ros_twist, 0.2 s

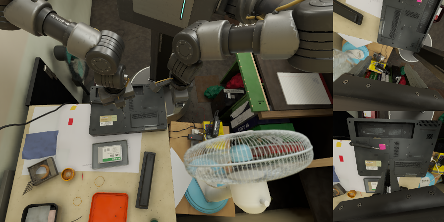R 450 -40 880, 0 0 -100, -64 77 0, 10. L 374 149 927, 0 0 -100, -91 -42 0, 92. Base. Camera 681 157 1529, -38 -3 -92, -32 94 10

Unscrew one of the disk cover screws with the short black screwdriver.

right_twist: {linear: {x: -0.005, y: -0.001, z: -0.001}, angular: {x: 0.00, y: 0.00, z: -0.53}}
right_gripper: {position: 0.000}
left_twist: {linear: {x: 0.000, y: 0.000, z: 0.000}, angular: {x: 0.00, y: 0.00, z: 0.00}}
left_gripper: {position: 0.092}
cmd_vel: {linear: {x: 0.000, y: 0.000}, angular: {z: 0.00}}
